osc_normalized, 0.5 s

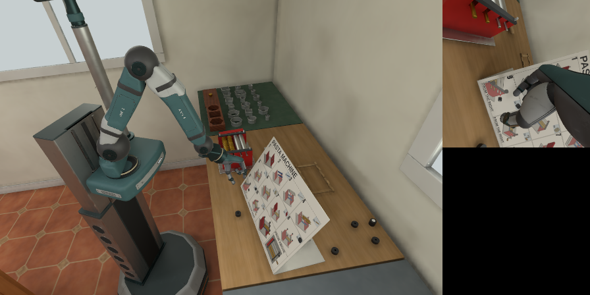R 486 171 115, 30 -26 -92, 63 78 -2, 26, tips 16 18 125, 15 75 126, 6 43 75. Base. Camera 695 -523 865, -29 73 -62, 95 31 -8

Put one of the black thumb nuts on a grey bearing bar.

[0.103, -0.541, -0.264, 0.034, 0.004, -0.351, 0.46, 0.000, 0.000, 0.000, 0.000, 0.000, 0.000, 0.000, 0.000, 0.000, 0.000, 0.000, 0.000]
